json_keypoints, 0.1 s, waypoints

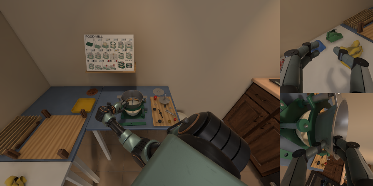R 570 -419 172, 15 -87 -48, 4 -48 88, 0, tips 0 -8 144, 12 8 146, -12 9 146. L 508 367 244, 84 43 -34, 29 -87 -39, 32, tips 0 25 145, 12 -24 147, -12 -24 147. Base. Head -48 40. Camera 110 -64 776, 51 -57 -64, -75 -66 0
{"right": {"points": [551.6, -314.7, 229.6, 569.3, -413.8, 163.5, 570.0, -423.4, 181.0], "thumb": [0.0, -7.7, 143.7], "index": [11.5, 8.0, 146.2], "middle": [-11.5, 9.3, 146.3]}, "left": {"points": [407.2, 315.4, 284.7, 515.3, 344.2, 234.1, 500.0, 389.8, 254.3], "thumb": [0.0, 25.1, 145.4], "index": [11.5, -24.4, 147.0], "middle": [-11.5, -24.0, 146.7]}, "base": [0.0, 0.0, 0.000], "head": [-0.844, 0.698]}

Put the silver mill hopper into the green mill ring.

{"right": {"points": [551.7, -313.4, 218.5, 568.7, -414.0, 154.5, 569.6, -423.1, 172.2], "thumb": [0.0, 16.5, 130.4], "index": [11.5, -16.3, 131.9], "middle": [-11.5, -18.5, 129.3]}, "left": {"points": [406.6, 315.9, 284.1, 514.9, 344.0, 233.4, 499.6, 390.2, 253.8], "thumb": [0.0, 25.7, 145.3], "index": [11.5, -24.5, 147.0], "middle": [-11.5, -24.8, 146.7]}, "base": [0.2, -0.3, 0.001], "head": [-0.839, 0.700]}
